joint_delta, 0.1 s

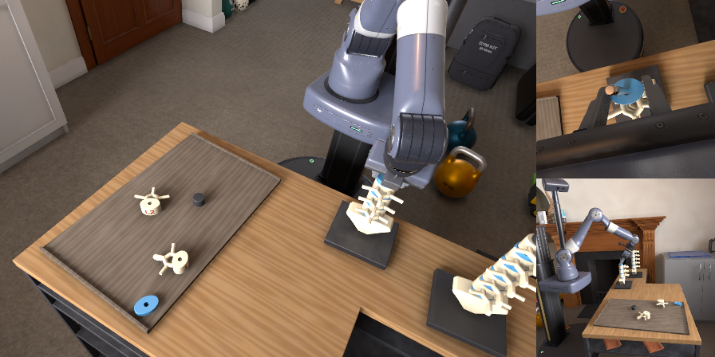R joints -31 48 72 10 90 17, 397 248 200, -52 -10 -85, -19 98 0, 46. Torso joints 461. Base. Camera 988 310 716, -59 -35 -73, -59 80 9

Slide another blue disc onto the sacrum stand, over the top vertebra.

R500501499500500500515 B500500500
